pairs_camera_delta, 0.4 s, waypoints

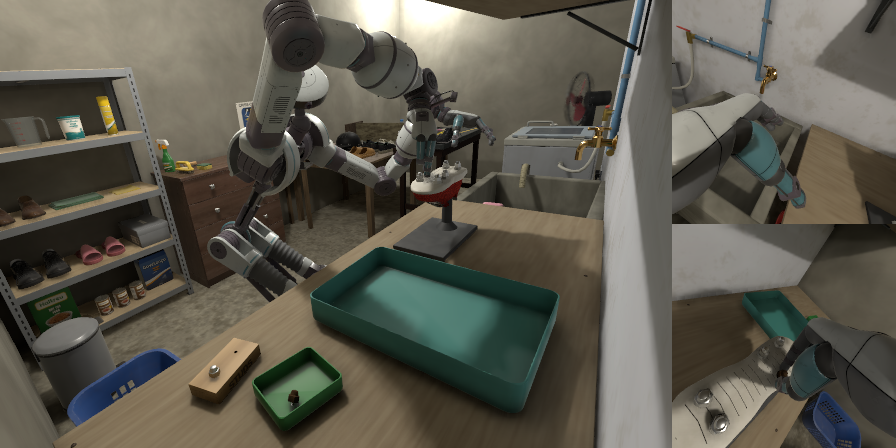R 261 -159 993, 9 93 37, -24 38 -89, 2, tips 21 42 153, 24 74 155, 9 54 85. L 533 -323 1340, 6 90 -43, -99 10 6, 119, tips 21 13 152, 30 -130 154, 6 -130 154. Camera 467, -8 -92 -37

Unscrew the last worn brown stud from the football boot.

R: position x=+1 y=-1 z=-2 rotation rx=-3.8 ry=-42.9 rz=-17.2 grip=-2 thumb thumb_x=+1 thumb_y=+7 thumb_z=-2 index index_x=+2 index_y=-9 index_z=-3 middle middle_x=+0 middle_y=+0 middle_z=-5 | L: position x=+0 y=+0 z=+0
